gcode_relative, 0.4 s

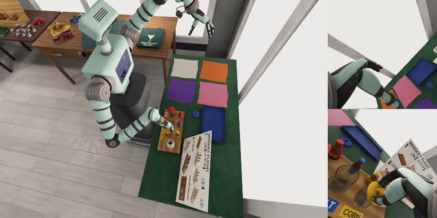R 396 -228 136, 1 -5 -100, 99 -15 2, 30, tips 13 18 105, 18 60 105, 4 61 105. L 508 91 660, 0 0 -100, -100 0 0, 81, tips 13 10 103, 18 -89 104, 3 -90 105. Base. Camera 515 -602 1129, -16 46 -87, 97 22 -6

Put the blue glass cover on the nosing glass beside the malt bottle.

T1 G91 G1 X0.7 Y0.7 Z18.2 A0.0 B0.0 C0.0 S30.3
